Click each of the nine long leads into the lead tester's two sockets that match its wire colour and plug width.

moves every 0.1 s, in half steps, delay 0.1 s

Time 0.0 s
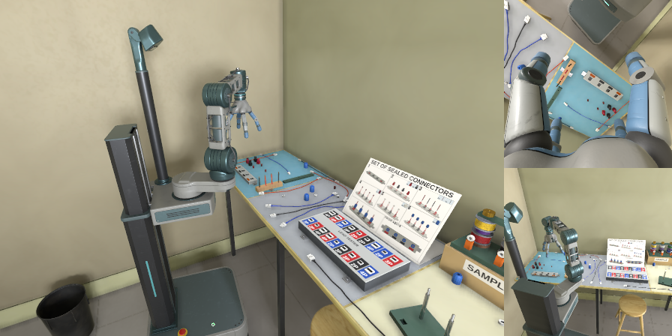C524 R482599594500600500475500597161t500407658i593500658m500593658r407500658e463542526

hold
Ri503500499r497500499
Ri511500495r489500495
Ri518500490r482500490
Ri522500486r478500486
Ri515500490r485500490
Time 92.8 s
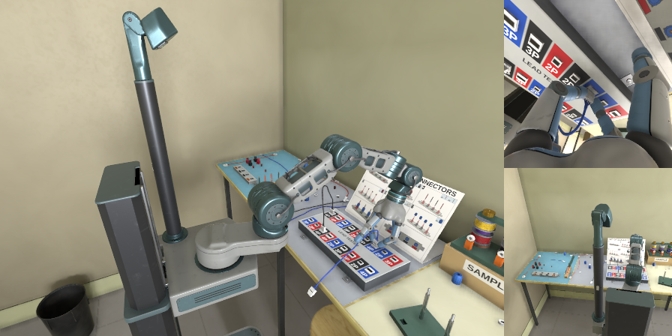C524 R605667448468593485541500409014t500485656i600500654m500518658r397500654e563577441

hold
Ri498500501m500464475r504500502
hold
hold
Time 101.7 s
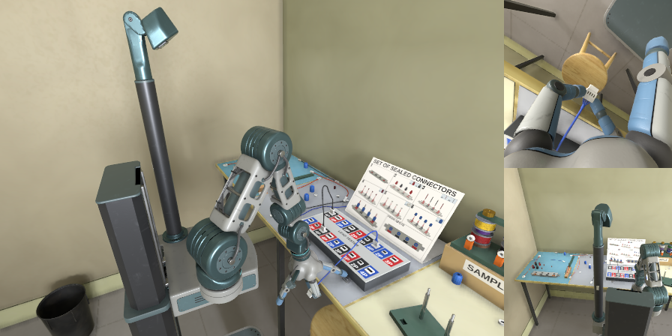C524 R541688416526597502479503598017t500483656i616500645m500519657r384500645e505556403

Ri493500505r507500505
Ri493500505r507500505
R500498500i493500505m500490495r507500505
R500488500t500505498i493500504m500491496r507500504
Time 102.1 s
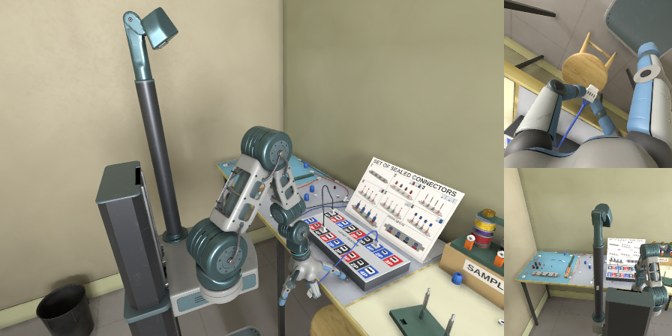C524 R541688416526597502479503598017t500483656i608500651m500519657r391500649e505556403

R498476499t500504498m500492496r507500504
R500456500m500493497r507500504
R502438501i497500501r506500503
R507420498i497500501r503500501
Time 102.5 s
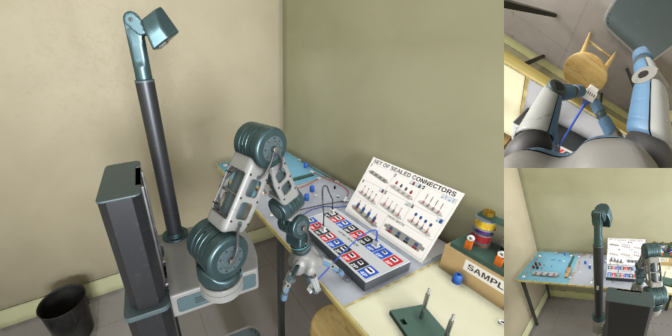C524 R541679416526597502479503598018t500482657i603500653m500519657r399500654e499551398

R517410496501496496500t500504499i498500501r501500500
R545420489504488491500t500503499i501500500m500494497r498500499
R572440480505482487500r497500499
R592460477508480484500i502500499r497500499
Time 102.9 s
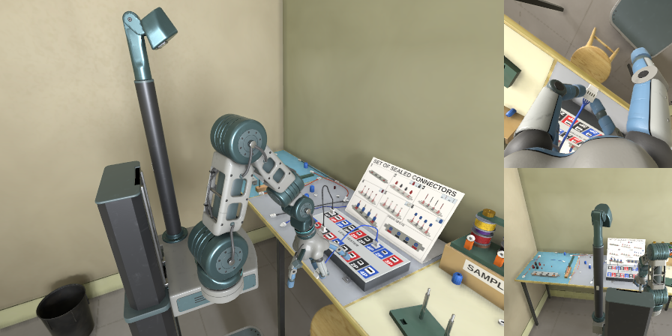C524 R549663413531595507472502596018t500482657i602500654m500519657r399500654e490545387

R598474477511478483500r498500499
R600490489510482485500i501500499m500494498e544518491
R600502506506488489500
R594514523503494493500
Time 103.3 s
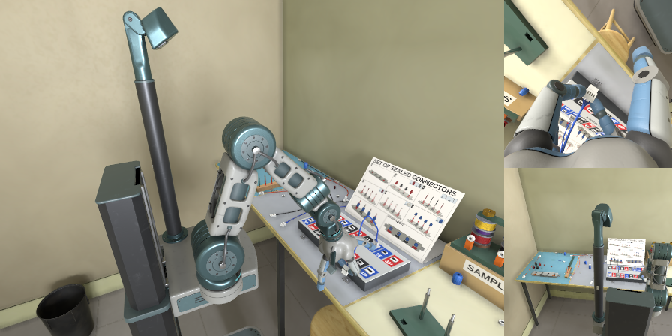C524 R570660411538591517460500592018t500482657i603500653m500519657r397500653e499548385

R585518535502498494500
R570518531503500493500
R555512525503500493500
R536508518503502493500
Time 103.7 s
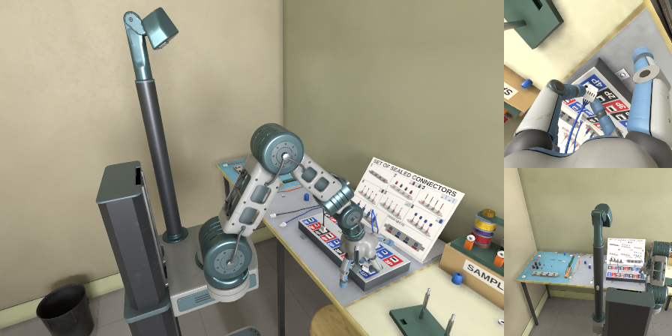C524 R586663417542589519458500591018t500482657i603500653m500519657r397500653e512553389

R523504513
hold
hold
hold
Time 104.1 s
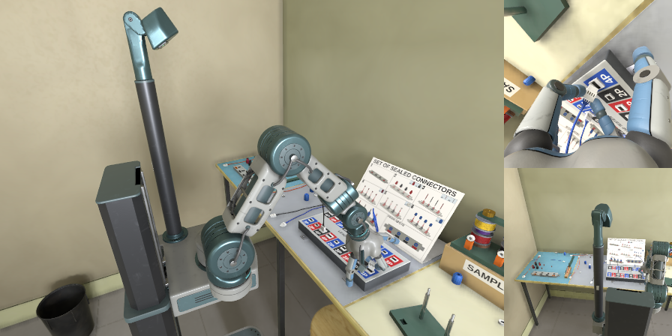C524 R589663419544588520459500591018t500482657i603500653m500519657r397500653e514554390

hold
hold
R500502500504506501500i501500499r499500499
R500502500506512502500
R500502500507516503500
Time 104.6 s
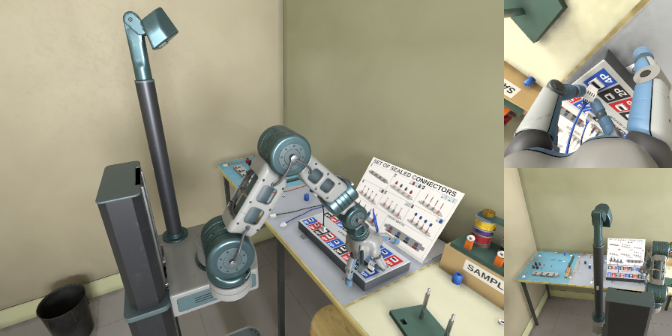C524 R589664419544588520463498593018t500482657i604500652m500519657r396500652e514554390

R500502500508518501500
R500504500506516500500
R500504500506512502500
R498506499
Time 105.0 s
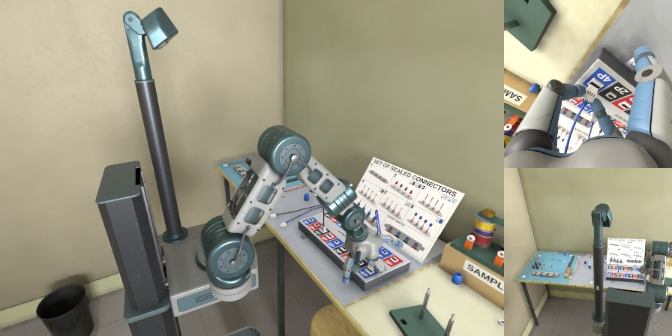C524 R589664419545587519474493596018t500482657i604500652m500519657r396500652e514554391

R498510499500502500500
R496508499498500499500
R493502497496500500500
R489500496496500500500
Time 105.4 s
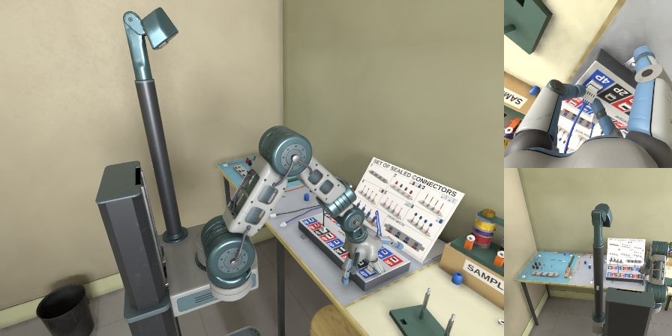C524 R588665418545587518475493597018t500482657i604500652m500519657r396500652e515554391

R488500498496500500500
R491500496495500502500
R491498496493500502500
hold
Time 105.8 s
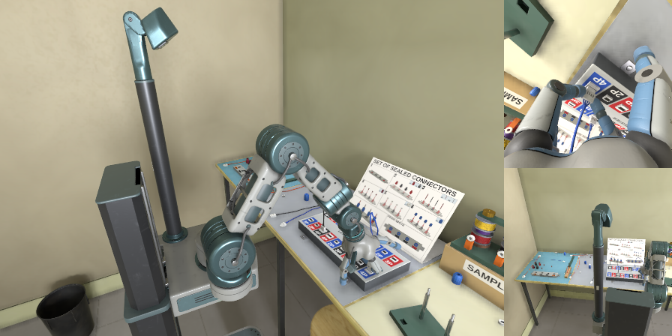C524 R586665418545588515475497597018t500482657i604500652m500519657r396500652e513553392

hold
R501500498
hold
hold
